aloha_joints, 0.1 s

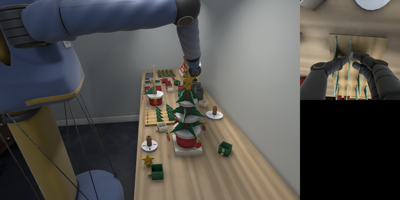R joints 95 13 -128 81 -56 20 -99, 795 -40 54, -17 4 -98, -21 -98 0, 13, tips 0 -19 176, 15 17 178, -15 18 178. Torso joints 793. Base. Camera 356 -969 611, 18 88 -43, 97 -23 -6
[1.664, 0.235, -2.228, 1.420, -0.977, 0.351, -1.728, 0.09, 0.000, -0.019, 0.176, 0.015, 0.017, 0.178, -0.015, 0.018, 0.178, 0.793, 0.000, 0.000, 0.000]

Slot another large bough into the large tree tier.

[1.664, 0.236, -2.228, 1.421, -0.977, 0.350, -1.727, 0.08, 0.000, -0.017, 0.176, 0.015, 0.015, 0.178, -0.015, 0.015, 0.178, 0.793, 0.000, 0.000, 0.000]
